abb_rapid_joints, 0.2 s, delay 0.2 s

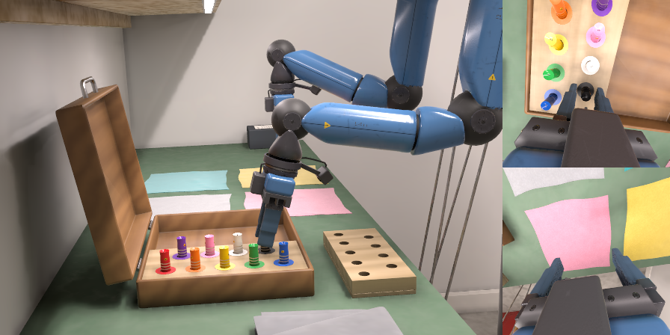R joints 21 0 115 0 -115 -22, 398 -340 161, 0 0 -100, 1 -100 0, 94. L joints -8 1 97 -2 -83 8, 498 165 74, 26 0 -97, 0 -100 0, 36. Torso joints 800. Base. Camera 583 1243 449, -6 -97 -22, -100 7 -4
T_ROB_R: MoveAbsJ [21.4,0.1,115.2,0.0,-115.2,-21.8], vmax, fine, tool0;
T_ROB_R: g_MoveTo 94.0;
T_ROB_L: MoveAbsJ [-8.0,1.1,96.9,-2.1,-83.2,8.1], vmax, fine, tool0;
T_ROB_L: g_MoveTo 35.8;
Set_torso [800.2];
Set_base [0.0,0.0,0.0];

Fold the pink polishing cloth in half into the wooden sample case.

T_ROB_R: MoveAbsJ [21.0,0.5,114.7,0.0,-115.1,-23.5], vmax, fine, tool0;
T_ROB_L: MoveAbsJ [-8.0,1.0,98.3,-2.1,-84.6,8.0], vmax, fine, tool0;
Set_base [-0.1,0.0,0.0];
